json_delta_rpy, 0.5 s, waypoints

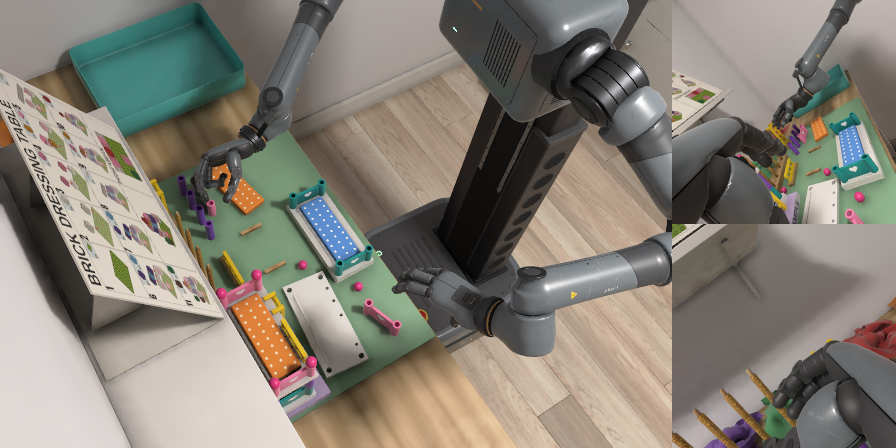R 625 -125 159, 51 81 -29, 85 -53 2, 28, tips 17 25 124, 26 69 124, 6 69 124, -13 40 66. L 392 309 256, 14 -31 -94, -37 87 -34, 96, tips 17 13 122, 29 -106 123, 6 -107 125, -18 -107 121. Base. Camera 860 647 1415, -29 -41 -86, -87 49 6

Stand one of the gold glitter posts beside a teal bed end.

{"right": {"position": {"x": 52.4, "y": 0.7, "z": -5.8}, "rotation": {"roll": 13.8, "pitch": -7.0, "yaw": -26.1}, "thumb": {"thumb_x": 0.1, "thumb_y": -0.1, "thumb_z": 0.0}, "index": {"index_x": -0.3, "index_y": 0.1, "index_z": 0.0}, "middle": {"middle_x": 0.0, "middle_y": -0.6, "middle_z": 0.0}, "ring": {"ring_x": 0.0, "ring_y": 0.0, "ring_z": 0.1}}, "left": {"position": {"x": -0.1, "y": -0.1, "z": 0.1}}}
